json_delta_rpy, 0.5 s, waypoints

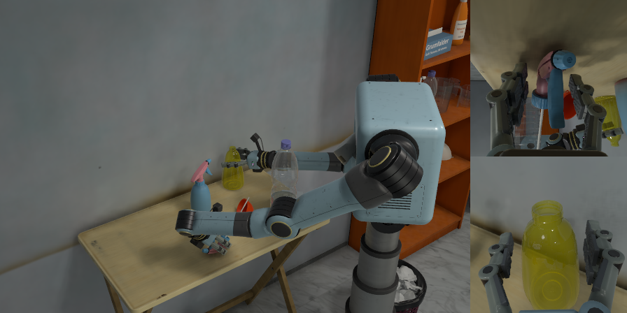R 553 -438 119, 94 -27 -21, -27 -96 -1, 83. L 513 -37 24, -29 -57 -77, 84 -54 9, 52. Camera 206 1383 1187, 15 -86 -50, -99 -17 -1

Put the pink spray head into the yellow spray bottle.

{"right": {"position": {"x": 0.3, "y": -0.1, "z": -0.5}, "rotation": {"roll": -0.5, "pitch": 0.1, "yaw": 0.0}, "grip": 0.50}, "left": {"position": {"x": 0.7, "y": 0.6, "z": -0.8}, "grip": 0.00}}
